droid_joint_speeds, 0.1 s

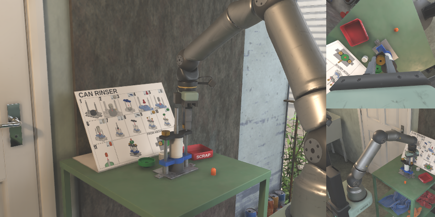R joints 25 31 17 93 -10 58 -64, 570 -125 158, 0 0 -100, -85 52 0, 25. Torso joints 532. Camera -201 701 450, 72 -67 -20, -68 -73 1

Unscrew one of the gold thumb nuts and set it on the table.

[0.00, -0.05, 0.00, -0.06, 0.04, 0.12, 0.03, 1.00, 0.000]
